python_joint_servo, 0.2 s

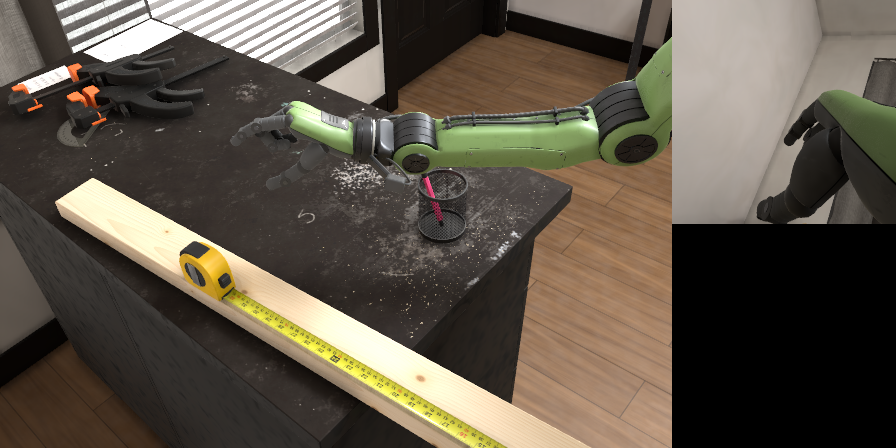R joints 22 12 70 7 19, 727 -261 1162, 88 3 -46, 46 -13 88, 45, tips 16 6 125, 15 88 125, 6 43 74, -10 40 66. Torso joints 929. Camera 592 509 1709, 4 -75 -66, -100 4 -9
arm.servo_j([0.386, 0.214, 1.222, 0.115, 0.329])
arm.gripper.move(0.045)
arm.move_thumb(0.016, 0.006, 0.125)
arm.move_index(0.015, 0.088, 0.125)
arm.move_middle(0.006, 0.043, 0.074)
arm.move_ring(-0.010, 0.040, 0.066)
torso.move(0.929)

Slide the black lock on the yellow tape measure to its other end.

arm.servo_j([0.553, 0.152, 1.013, 0.135, 0.498])
arm.gripper.move(0.047)
arm.move_thumb(0.015, 0.004, 0.125)
arm.move_index(0.015, 0.089, 0.125)
